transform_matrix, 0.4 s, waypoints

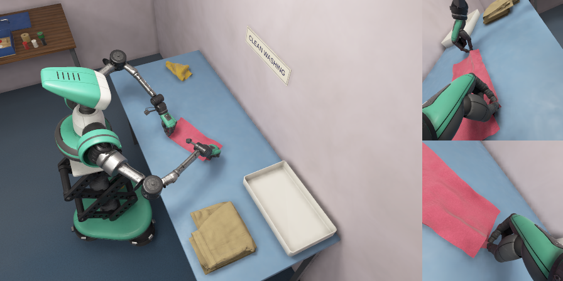R 609 -262 823, -1 0 -100, 88 47 -1, 0, tips 15 43 122, 17 53 123, 7 45 63, -10 43 56, -22 42 51. L 445 4 825, -12 -6 -99, -43 90 0, 0, tips 16 -42 123, 16 -55 124, 6 -45 63, -10 -43 56, -22 -42 51. Base. Camera 124 -1248 2320, 28 57 -77, 91 -42 2
right matrix: -0.474 0.881 -0.009 0.609 0.881 0.474 -0.003 -0.262 0.002 -0.009 -1.000 0.823; gripper: 0.000; thumb: 0.015 0.043 0.122; index: 0.017 0.053 0.123; middle: 0.007 0.045 0.063; ring: -0.010 0.043 0.056; little: -0.022 0.042 0.051
left matrix: -0.893 -0.433 -0.124 0.445 -0.430 0.901 -0.056 0.004 0.136 0.003 -0.991 0.825; gripper: 0.000; thumb: 0.016 -0.042 0.123; index: 0.016 -0.055 0.124; middle: 0.006 -0.045 0.063; ring: -0.010 -0.043 0.056; little: -0.022 -0.042 0.051
base: 0.000 0.000 0.000

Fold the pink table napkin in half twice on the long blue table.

right matrix: -0.474 0.881 -0.010 0.611 0.881 0.474 -0.004 -0.260 0.001 -0.010 -1.000 0.848; thumb: 0.019 0.070 0.108; index: 0.022 0.027 0.108; ring: -0.011 0.043 0.056
left matrix: -0.892 -0.433 -0.125 0.447 -0.430 0.901 -0.057 0.005 0.137 0.003 -0.990 0.850; thumb: 0.020 -0.070 0.108; index: 0.022 -0.026 0.108; ring: -0.011 -0.042 0.056; little: -0.021 -0.042 0.050
